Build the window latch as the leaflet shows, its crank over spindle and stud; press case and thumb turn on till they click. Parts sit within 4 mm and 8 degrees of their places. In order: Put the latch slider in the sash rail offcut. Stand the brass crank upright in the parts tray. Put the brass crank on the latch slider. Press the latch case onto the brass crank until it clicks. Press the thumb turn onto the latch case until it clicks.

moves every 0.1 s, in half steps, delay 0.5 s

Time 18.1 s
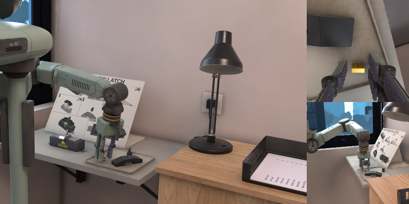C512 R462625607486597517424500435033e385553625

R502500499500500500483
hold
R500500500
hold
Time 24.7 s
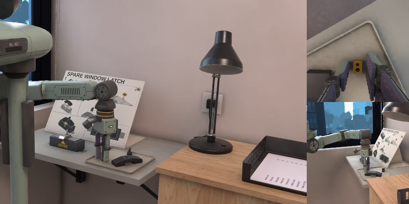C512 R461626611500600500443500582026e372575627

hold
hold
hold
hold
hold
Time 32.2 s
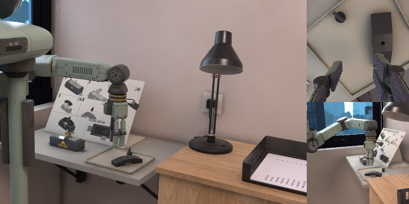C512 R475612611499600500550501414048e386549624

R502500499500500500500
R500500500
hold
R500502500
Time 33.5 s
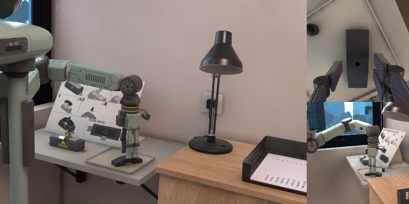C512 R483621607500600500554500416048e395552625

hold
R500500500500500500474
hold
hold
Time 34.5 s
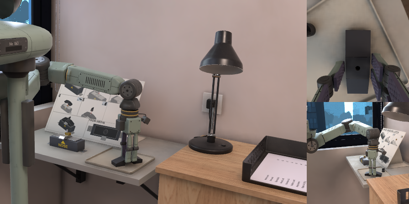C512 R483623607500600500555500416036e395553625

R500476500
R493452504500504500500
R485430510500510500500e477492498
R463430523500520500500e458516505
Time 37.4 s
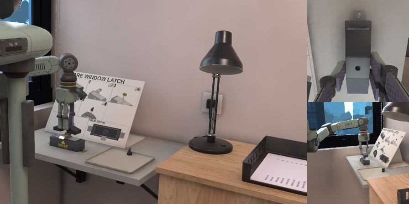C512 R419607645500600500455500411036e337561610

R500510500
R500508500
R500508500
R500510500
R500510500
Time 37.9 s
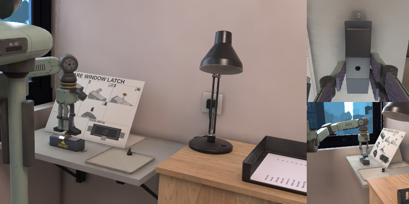C512 R420609644500600500455500411036e337562610

R500508500
R500508500
R499510498
R500508500
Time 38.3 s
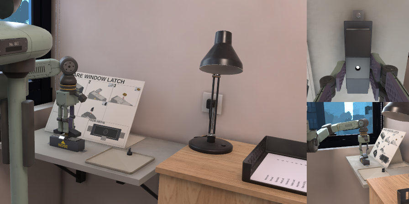C512 R420611644500600500455500411036e337563610

hold
hold
R500510500
R500514500
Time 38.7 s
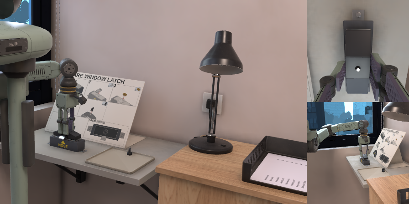C512 R419613644500600500455500411036e337564610

R500518500
R500522500
R500526500
R500528500
R500530500
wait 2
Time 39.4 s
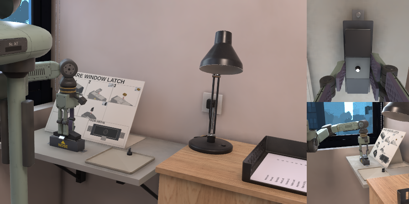C512 R419613644500600501455500411036e337564610

R500518500
R500508500
R500502500
R500496500
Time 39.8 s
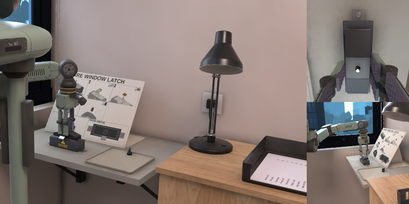C512 R419613644500600501455501411036e337564610

hold
hold
hold
R500498500498500501511
hold
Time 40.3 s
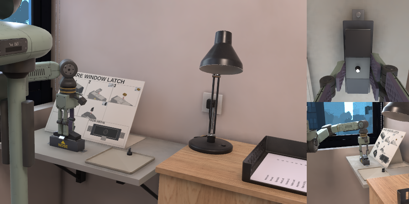C512 R419613644500600501455501411036e337564610

R500500500
hold
hold
hold
R500486500
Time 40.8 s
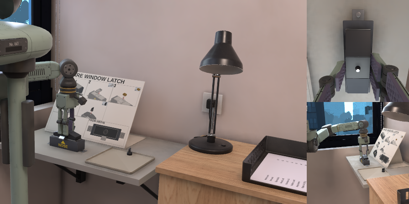C512 R419613644500600500455500411044e337564610

R503470498499502498500
R526464493500520500500
R555470489500540500470
R579486483500558500500
R590504481500568500500
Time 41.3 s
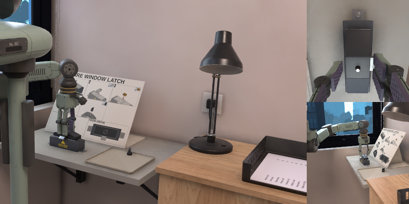C512 R419613644499600500455500411047e337563610

R598510479500574500500e576484535
R599510478500574500500e580478530
R595508478502572499500
R598512479501572497500
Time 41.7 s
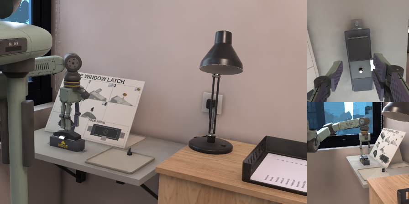C512 R428606643500600500438500422043e346561615

R598516479499564498500
R596518480500552500500
R590522481502538499500
R583524481501528497500
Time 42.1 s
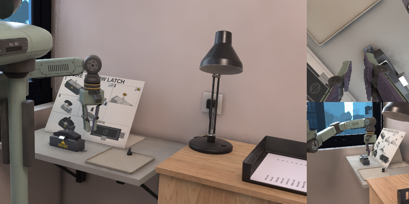C512 R449607638499600500406499467017e364559623

R563520487501516497500
R540514492500508500500
R523508495
R512506497
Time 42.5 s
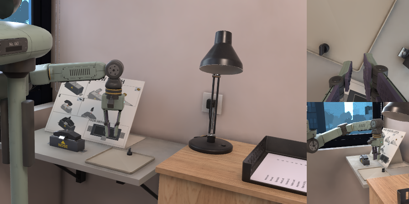C512 R470611633499600500401499511017e383562627

R504502500
hold
R500500500
hold
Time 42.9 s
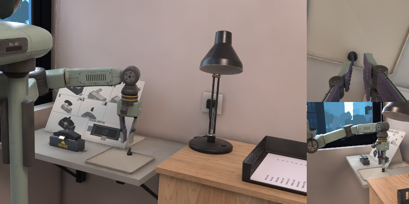C512 R482615631499600500403499523017e394564628

R500504500
R500516500500496500500
R500530500500492500500
R500534500500494500500
R501530502500496500500
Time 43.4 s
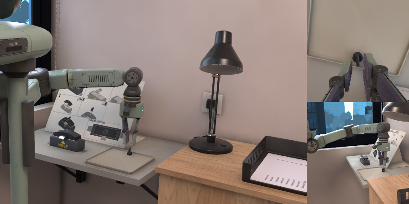C512 R484615630500600500403500522017e394564628

R501522502
R500514500
hold
R500502500
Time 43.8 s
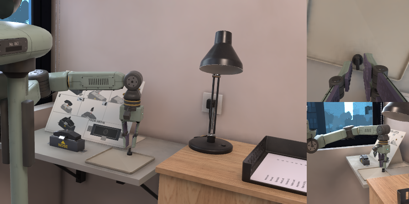C512 R484621630500600500402500518017e394567628

hold
hold
R499500498500500500482
hold
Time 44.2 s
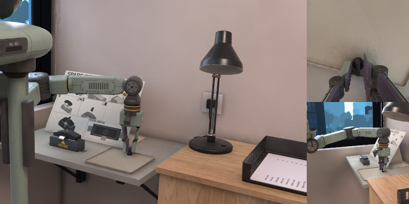C512 R484624631500600500402500518017e394568628

R500500500
hold
hold
hold
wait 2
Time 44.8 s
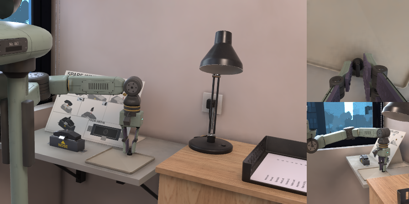C512 R484624630500600500402500518011e394568628

R500492500
R500476500
R494452501
R482432504500504500500
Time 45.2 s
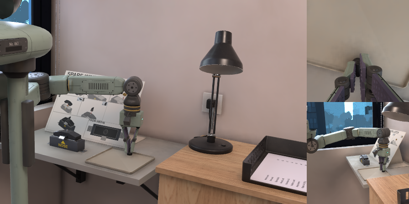C512 R484624630500600500402500518005e394568628

R457432510500508500500
R428448517500510500500
R408468520500514500500
R402480521500516500500
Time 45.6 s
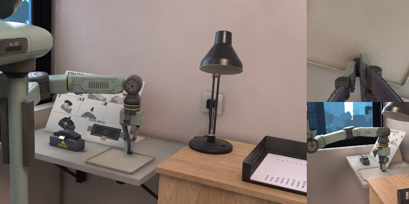C512 R484621630500600500402500518005e393566628

R401484522498516501500e409486479
R399486523498516501500e408474470
R398486522499516503500
R398488522499514503500
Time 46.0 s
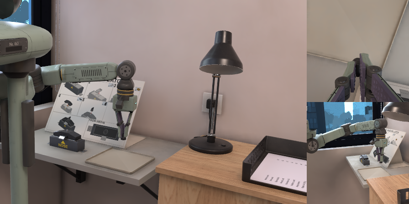C512 R472608633500600501403500524005e380561626

R401494522498512501500
R405502522500510500500e424496458
R417508519501506502500e434480454
R435510513e453490466
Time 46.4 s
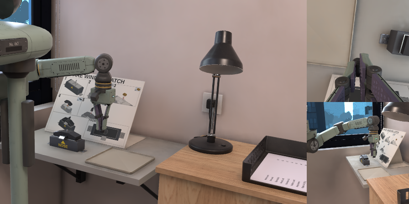C512 R450604638501600500407501536005e359558621

R459508509500502500500e471502480
R478506507
R489504502
R496502500
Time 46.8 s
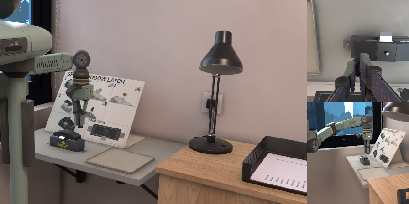C512 R428603643500600500410500544005e342557612

hold
hold
hold
R500502500
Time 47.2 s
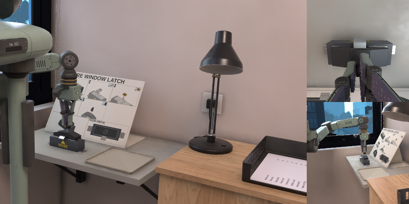C512 R420605644501600500411500545005e337558609

hold
hold
hold
R502500499
R502504499
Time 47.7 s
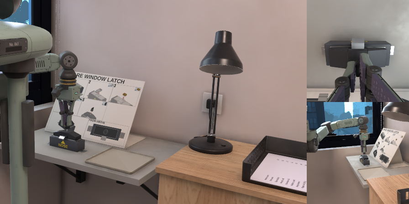C512 R419605645500600500411500545005e337558609

R501508497
R499510498
R500510500
R500512500
R500510500
hold
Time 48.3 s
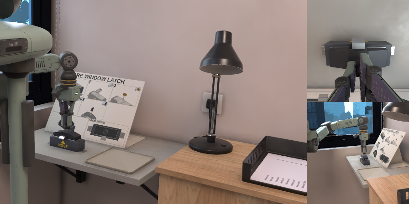C512 R420606644500600500411500545005e337559609

R500500500
hold
hold
hold
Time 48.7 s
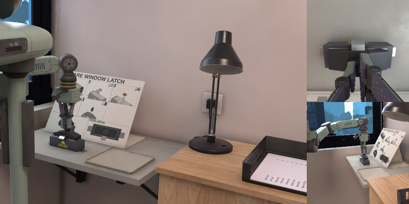C512 R419608644500600500411500545005e337559609

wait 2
R500506500
R500510500
R500516500
R501520502498500501500
R501526502
R500530500
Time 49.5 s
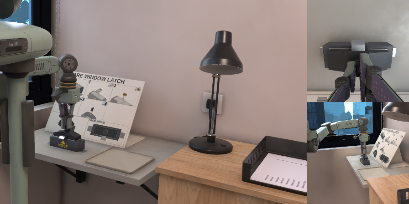C512 R419608644500600501411500545005e337560609

hold
R500530500
hold
hold
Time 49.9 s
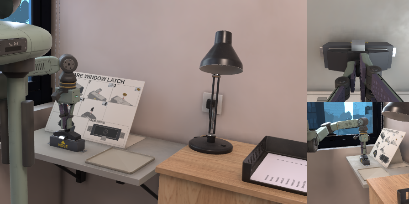C512 R419608644500600500411500545005e337560609

R500520500
R502510499
R502502499
R502496499
hold
R500494500
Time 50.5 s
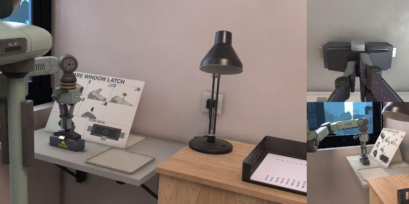C512 R419608644500600500411500545005e337560609

hold
hold
R502496499
R502498499500500500514
hold
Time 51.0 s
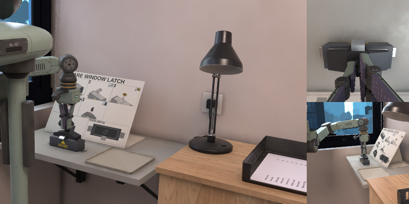C512 R419608644500600500411500545005e337560609

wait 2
R498500501500500500540
R500486500500500500540
R500466500500500500540
R500444500500500500540
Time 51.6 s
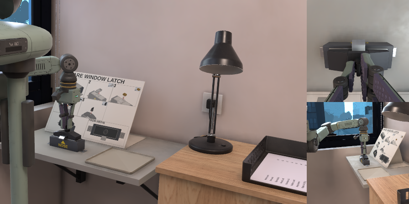C512 R420608644500600500411500545016e337559609

R500430500
R500424500
R500424500
R500442500
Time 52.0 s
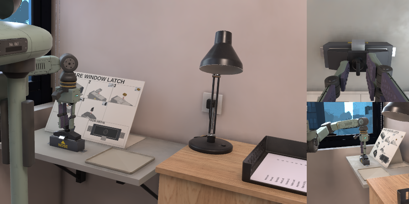C512 R420604644500600500411500545038e338558609

R500462500
R500482500
hold
R500500500
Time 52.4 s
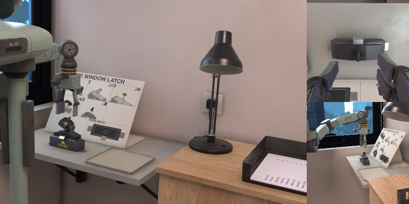C512 R420590644500600500411500545069e340550608

hold
hold
hold
hold
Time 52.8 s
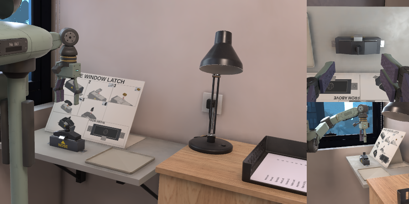C512 R420582644500600500411500545070e341548607

hold
hold
hold
hold
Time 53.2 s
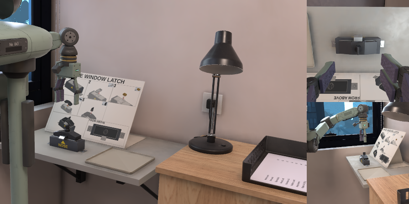C512 R420582644500600500411500545070e341548607

hold
hold
hold
hold
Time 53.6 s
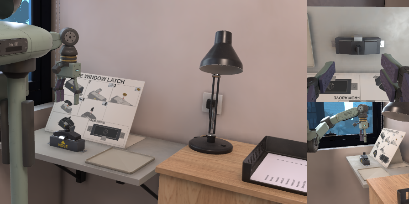C512 R420582644500600500411500545070e341548607

done
